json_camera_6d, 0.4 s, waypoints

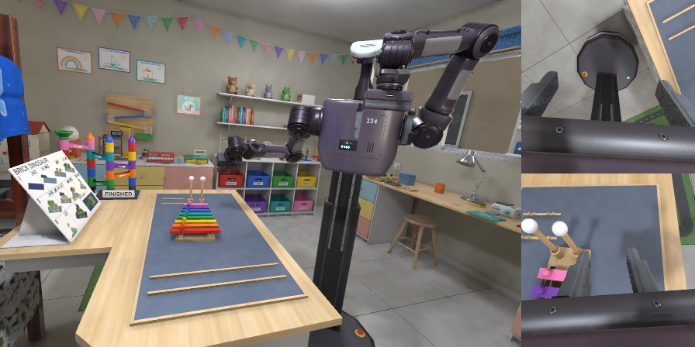R -180 -18 1245, -37 49 79, 90 0 43, 40. L 326 -100 693, -9 97 20, -96 -14 24, 110. Base. Camera 484, 10 -97 -20
{"right": {"position": [-0.180, -0.018, 1.245], "rotation": [-0.211, -0.874, 0.438, 0.905, -0.005, 0.426], "gripper": 0.040}, "left": {"position": [0.326, -0.100, 0.693], "rotation": [-0.261, 0.174, -0.950, -0.961, -0.142, 0.238], "gripper": 0.110}, "base": [0.000, 0.000, 0.000]}

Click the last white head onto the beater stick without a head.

{"done": true}
